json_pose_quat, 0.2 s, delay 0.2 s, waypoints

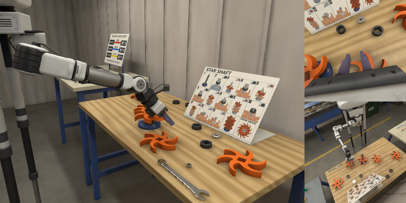R 793 -281 85, 65 5 -76, 8 -100 0, 29. Base. Camera 471 -1142 446, 26 92 -29, 96 -28 0
{"arm": {"position": [0.793, -0.281, 0.085], "rotation": [0.014, -0.937, -0.038, -0.348], "gripper": 0.029}, "base": [0.000, 0.000, 0.000]}

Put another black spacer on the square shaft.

{"arm": {"position": [0.845, -0.355, 0.073], "rotation": [-0.042, -0.920, 0.093, -0.379]}}
